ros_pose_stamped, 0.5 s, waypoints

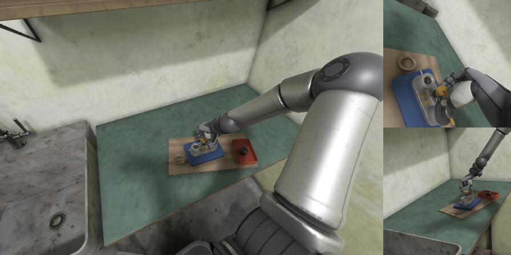R 452 -295 103, 0 1 -100, 98 18 0, 21, tips 12 21 104, 20 53 105, 5 54 105, -8 35 48. Base. Head -30 48. Camera 118 -43 645, 58 -33 -74, -50 -87 0
pose: {position: {x: 0.4524, y: -0.2953, z: 0.1028}, orientation: {x: -0.640, y: -0.768, z: -0.004, w: 0.004}}
gripper: {position: 0.0205}
thumb: {thumb_x: 0.0123, thumb_y: 0.0206, thumb_z: 0.1045}
index: {index_x: 0.0196, index_y: 0.0534, index_z: 0.1054}
middle: {middle_x: 0.0052, middle_y: 0.0540, middle_z: 0.1048}
ring: {ring_x: -0.0082, ring_y: 0.0352, ring_z: 0.0476}
base: {forward: 0.0000, left: 0.0000, turn_left: 0.000}
head: {pan: -0.524, tilt: 0.839}

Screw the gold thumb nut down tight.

pose: {position: {x: 0.4513, y: -0.2971, z: 0.1029}, orientation: {x: -0.979, y: -0.205, z: -0.001, w: -0.002}}
gripper: {position: 0.0055}
thumb: {thumb_x: 0.0144, thumb_y: 0.0378, thumb_z: 0.0994}
index: {index_x: 0.0191, index_y: 0.0461, index_z: 0.1023}
middle: {middle_x: 0.0052, middle_y: 0.0480, middle_z: 0.1028}
ring: {ring_x: -0.0082, ring_y: 0.0357, ring_z: 0.0471}
base: {forward: 0.0000, left: 0.0003, turn_left: 0.000}
head: {pan: -0.521, tilt: 0.839}
